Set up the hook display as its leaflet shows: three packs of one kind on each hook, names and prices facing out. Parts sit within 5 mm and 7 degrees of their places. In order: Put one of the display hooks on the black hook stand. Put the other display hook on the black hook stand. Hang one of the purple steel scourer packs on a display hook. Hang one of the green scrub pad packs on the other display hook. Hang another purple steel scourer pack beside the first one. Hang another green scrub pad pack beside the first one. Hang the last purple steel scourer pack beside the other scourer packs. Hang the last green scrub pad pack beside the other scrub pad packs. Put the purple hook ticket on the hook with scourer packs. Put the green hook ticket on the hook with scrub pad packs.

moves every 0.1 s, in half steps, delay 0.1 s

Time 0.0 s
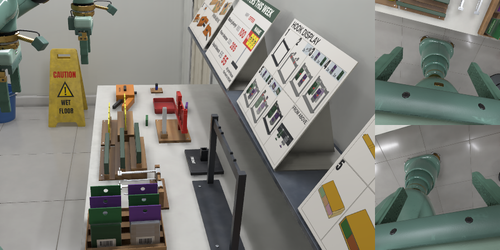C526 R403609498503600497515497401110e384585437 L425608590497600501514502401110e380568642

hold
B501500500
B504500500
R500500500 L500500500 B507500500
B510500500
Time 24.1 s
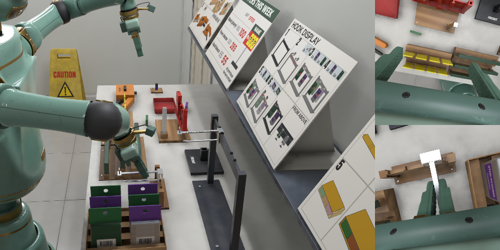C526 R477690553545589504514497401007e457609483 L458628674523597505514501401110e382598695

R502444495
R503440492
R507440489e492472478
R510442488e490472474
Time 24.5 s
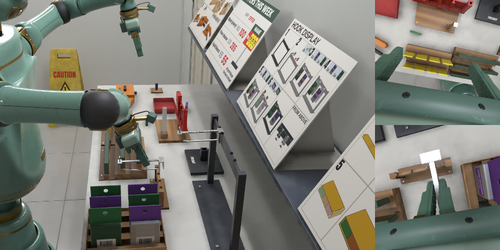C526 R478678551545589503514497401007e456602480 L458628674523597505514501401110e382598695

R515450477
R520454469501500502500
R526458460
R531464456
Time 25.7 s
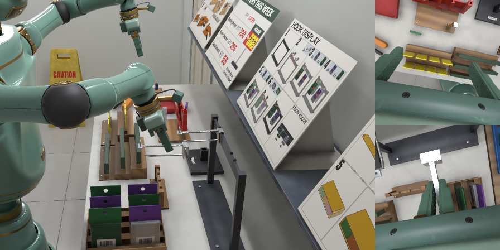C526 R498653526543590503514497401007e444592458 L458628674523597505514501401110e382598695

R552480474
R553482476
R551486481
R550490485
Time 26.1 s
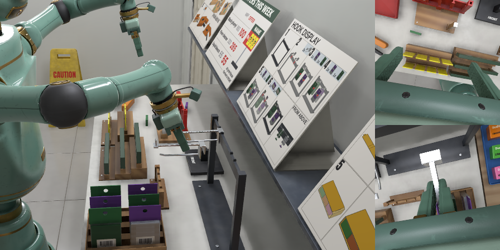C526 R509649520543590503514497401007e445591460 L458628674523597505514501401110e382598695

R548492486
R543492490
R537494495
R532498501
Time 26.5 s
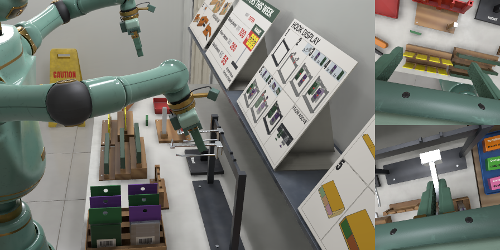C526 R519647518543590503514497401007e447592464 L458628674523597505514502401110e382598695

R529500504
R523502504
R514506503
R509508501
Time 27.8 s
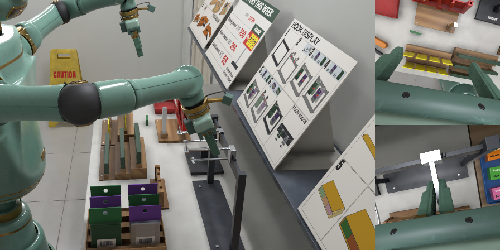C526 R527651519543590503514497401007e450594468 L458628674523597505514501401110e382598695

R500498500
R502500499
R502502499
R503502501
R503502501
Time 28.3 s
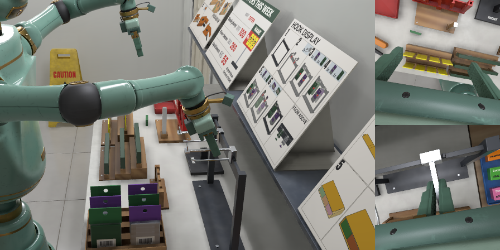C526 R527651519543590503514497401007e451595469 L458628674523597505514501401110e382598695

R502506499
R502508499
R500510500
R500510500
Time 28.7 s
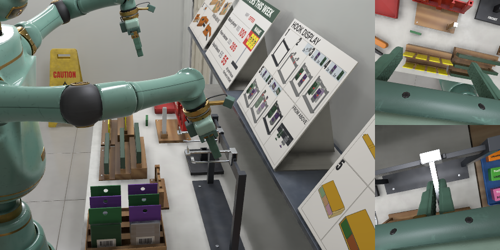C526 R528653519543590503514496401007e451596469 L458628674523597505514501401110e382598695

R499510498
R499508498
R499508498
R499508498
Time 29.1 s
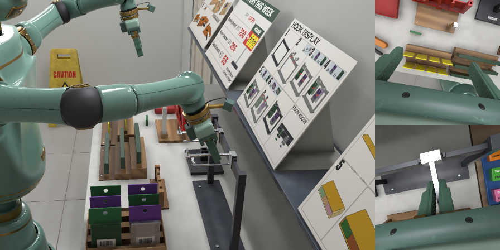C526 R528655519543590503514497401007e451597469 L458628674523597505514501401110e382598695

R500506500
R498506501499500498500
R500504500
R499504498501500497500
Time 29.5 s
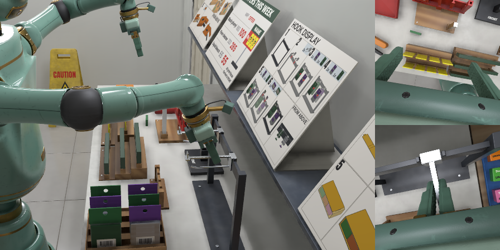C526 R528657519544590503514496401007e451598468 L458628674523597505514501401110e382598695

R500504500
R500504500
hold
hold
R500502500500500500528
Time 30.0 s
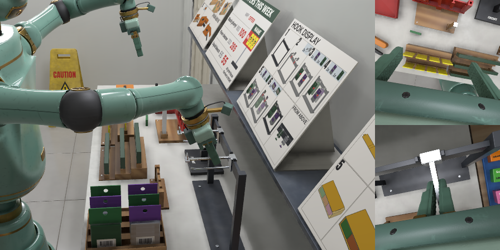C526 R528657519545589503514496401007e451598468 L458628674523597505514501401110e382598695

hold
R500500500
hold
R498496501
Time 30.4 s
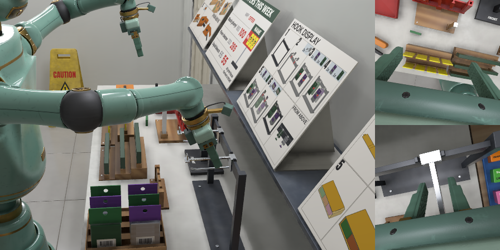C526 R528658519545589503514496401035e451598468 L458628674523597505514501401110e382598695

hold
hold
R498498501
hold
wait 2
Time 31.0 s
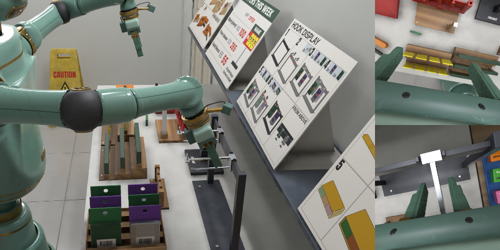C526 R528657519545589503514496401035e451598468 L458628674523597505514501401110e382598695

R497494499500500500540
R494486500500500500540
R491476499500500500540
R489468498500500500525
R484464497500502500500
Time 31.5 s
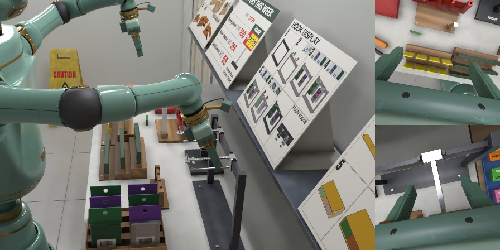C526 R526654519545589503514496401091e450595467 L458628674523597505514501401110e382598695

R482462498500504500500
R478466500500508500500
R475472501500514500500
R471482502500520500500
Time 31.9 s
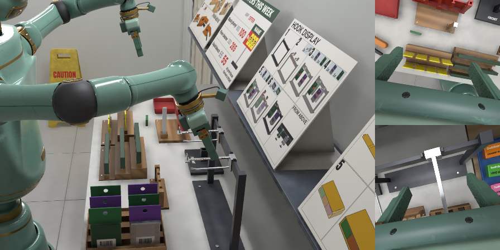C526 R522646519545589501509497400093e448591465 L458628674523597505514501401110e382598695

R468490501500526500500
R467496502501532502500
R465498503501534502500
R465500505498534501500
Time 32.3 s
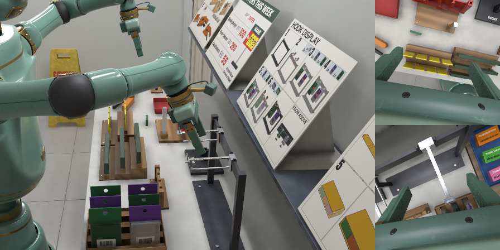C526 R515644519544589492488497401093e447588466 L458628674523597505514501401110e382598695

R463500503498534501500
R463500503500534500500
R463498503500534500500
R463498503501536502500
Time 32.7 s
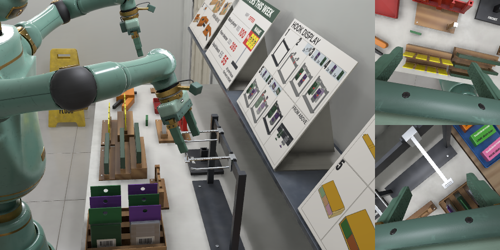C526 R507644520541589480463497407093e448585468 L458628674523597505514501401110e382598695

R463498503501536502500
R461500504500534500500
R461502504498534501500
R461504504499534503500
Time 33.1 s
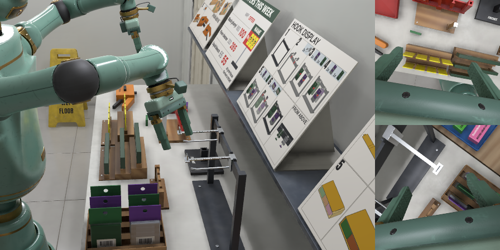C526 R499644521534589471439497421093e448583472 L458628674523597505514501401110e382598695

R463506505501534502500
R465512503500534500500
R465522503500534500500
R465532505500534500500
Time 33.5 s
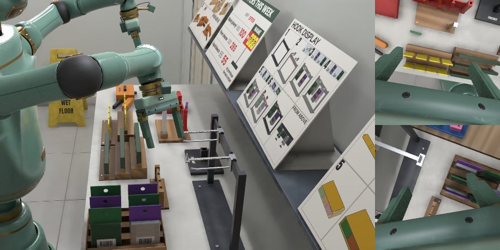C526 R491647522525589463421497439093e450583475 L458628674523597505514501401110e382598695

R468540506500532500500
R470544505500532500500
R470546505500532500500
R468546506500532500500
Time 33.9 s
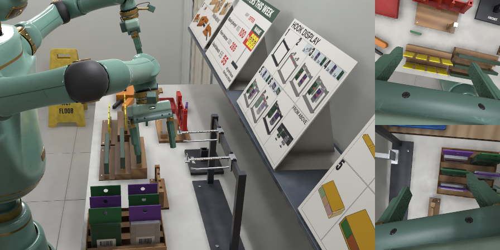C526 R484656523515589458408497461093e453588479 L458628674523597505514501401110e382598695

R470546505501528502500
R474546504501524502500
R480544503500520500500e510540503
R486542503500512500500
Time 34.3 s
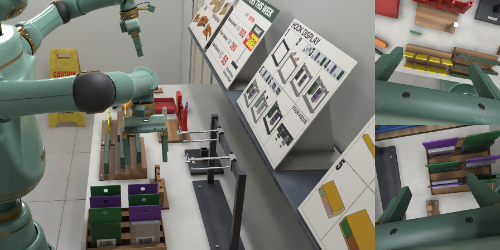C526 R478666524505589456402496480093e455596481 L458628674523597505514501401110e382598695

R492542501500508500500
R496536500
R498530501
R498522501
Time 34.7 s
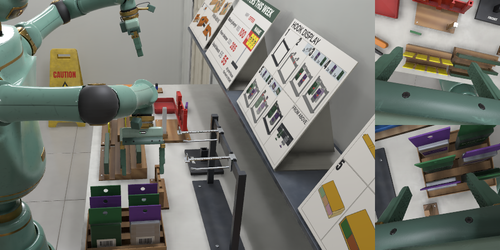C526 R476675525503589455401496486093e456602481 L458628674523597505514501401110e382598695

R497516499
hold
hold
R500498500
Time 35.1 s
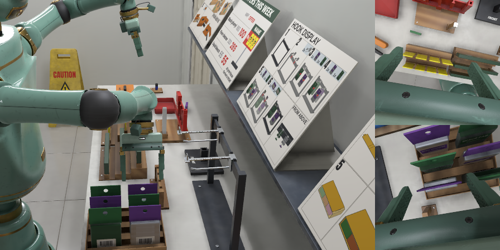C526 R476678525503589455401496486093e456603481 L458628674523597505514501401110e382598695

hold
R500500500
R498502501
R498506501
R497514499
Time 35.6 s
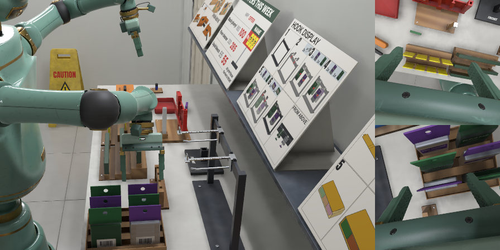C526 R476678525503589455401496486093e457604482 L458628674523597505514501401110e382598695

R499520498
R499522498
R497522499
R500522500
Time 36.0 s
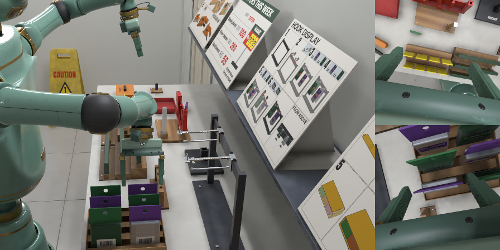C526 R476683525503589455401496486093e457607482 L458628674523597505514501401110e382598695

R500522500
R500516500
R500510500
hold
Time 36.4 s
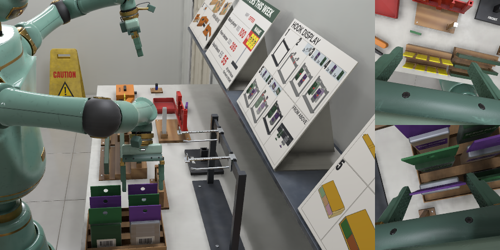C526 R476687525503589455401496486093e457609483 L458628674523597505514501401110e382598695

R499500498
hold
hold
R498500501500500500496
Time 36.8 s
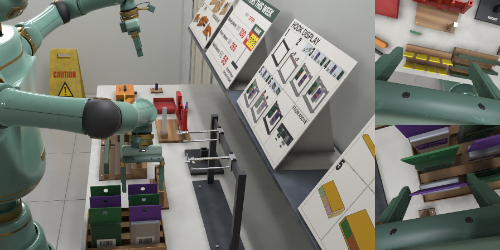C526 R476687524503589455401496486093e457609482 L458628674523597505514501401110e382598695

hold
R500498500500500500496
hold
R499500498500500500496
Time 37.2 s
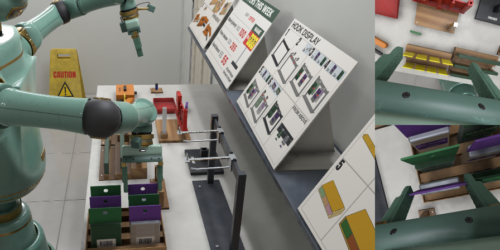C526 R476687525503589455401496486085e457609483 L458628674523597505514501401110e382598695

R497500499
R497500499500500500496
hold
R500500500500500500496
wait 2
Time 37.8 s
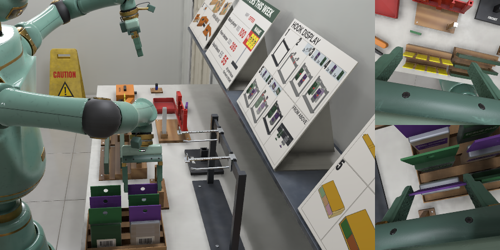C526 R476687525503589455401496486083e457609483 L458628674523597505514501401110e382598695

R499494498
R499488498
R498480501
R498474501
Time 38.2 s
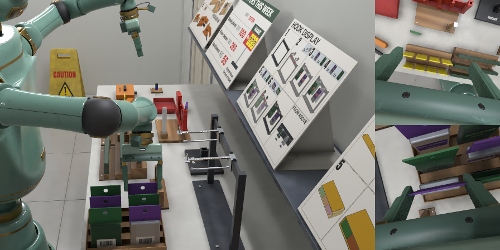C526 R476685524503589455401496486083e457608482 L458628674523597505514501401110e382598695

R500468500
R500462500
R500452500
R500446500
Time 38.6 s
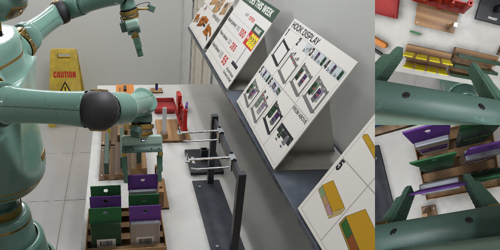C526 R476676525503589455401496485083e456602481 L458628674523597505514501401110e382598695

R498438501
R499432503
R498428501e490460497
R499428498
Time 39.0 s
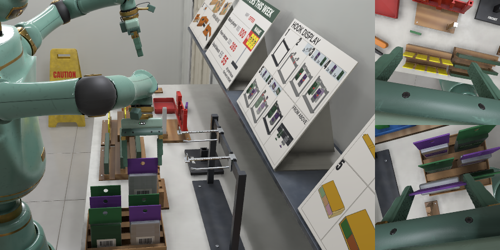C526 R476662525503589456401496485083e454593480 L458628674523597505514501401110e382598695

R501434497500496500500
R503442497500492500500
R507460495500484500500
R512476491500474500500
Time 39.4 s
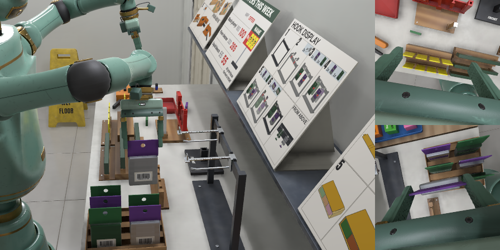C526 R477650524506590456402496479083e452585479 L458628674523597505514501401110e382598695

R515488488500468500500
R515494488500466500500
R517496489500464500500
R518498491500462500500
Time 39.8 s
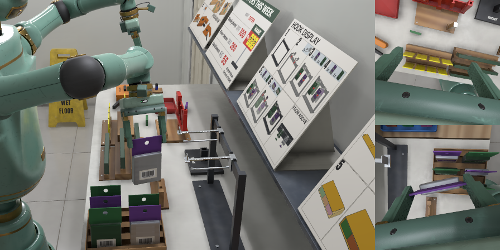C526 R481648522517590459411496454083e449583475 L458628674523597505514501401110e382598695

R516498492500464500500
R514496492499464498500
R516496492499464498500
R516496492500464500500
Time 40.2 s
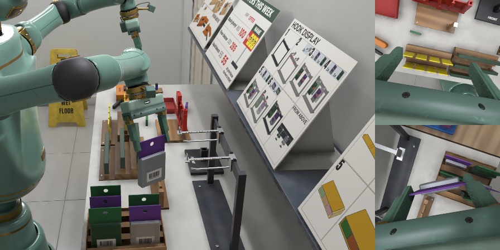C526 R485648520528589465427496431083e447582470 L458628674523597505514501401110e382598695

R516498492500462500500
R516498492500462500500
R518500491500464500500
R518502491502464499500e488518468
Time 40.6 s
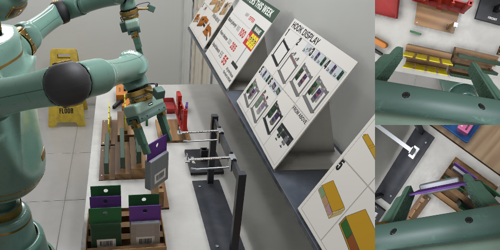C526 R489648518537589475450496414083e444583464 L458628674523597505514501401110e382598695

R519504493502464499500
R519504493500462500500
R517504494500462500500
R517504494500464500500
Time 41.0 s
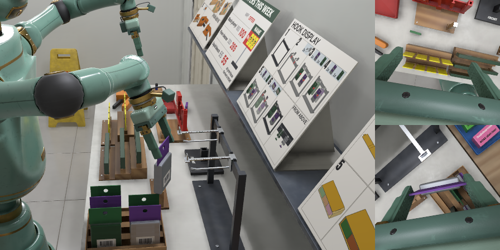C526 R493649516542590486476497403083e442587457 L458628674523597505514501401110e382598695

R519504493500464500500
R519504495500464500500
R518506496502466499500
R515510494500470500500
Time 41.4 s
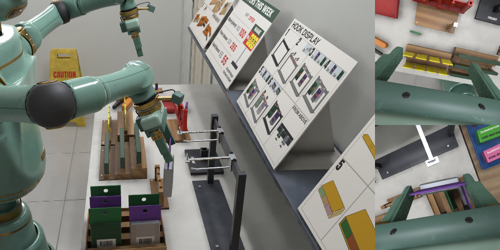C526 R498650515544590498503497400083e439590452 L458628674523597505514501401110e382598695

R511520494500480500500
R506530498500490500500
R504538500
R505538502500498500500
